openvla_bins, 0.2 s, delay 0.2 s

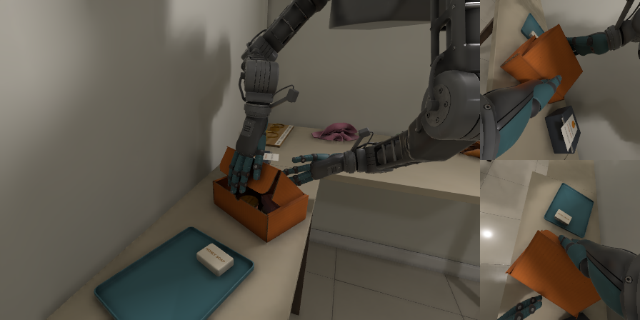R 65 16 673, 39 65 65, -65 69 -31, 27, tips 55 104 74, 27 140 101, 5 152 103, -18 141 101. L 174 -13 797, -65 -30 70, 71 -56 42, 31, tips 55 -104 74, 27 -144 97, 5 -155 98, -18 -145 97. Base. Camera 419, 0 -92 -40

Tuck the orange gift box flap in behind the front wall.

119 128 119 103 116 155 73 128 128 128 127 129 127 128 128 128 128 129 126 128 128 128 128 128 128 86 128 128 128 128 128 128 128 130 132 128 128 128 128 128 128
